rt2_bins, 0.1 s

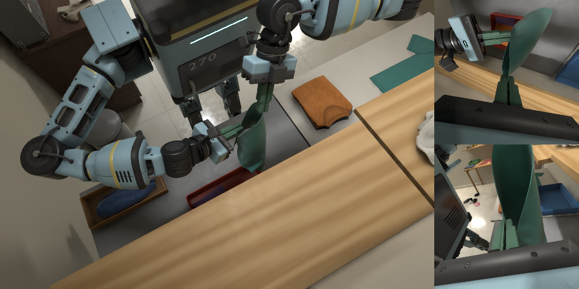R 331 -64 352, -15 90 -41, 99 17 0, 2. L 358 -12 472, 42 -34 -84, 15 94 -30, 2. Base. Camera 610 -234 1045, -35 13 -93, 47 88 -6

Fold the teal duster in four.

0 128 128 128 128 128 128 248 128 128 128 128 128 128 249 128 128 128
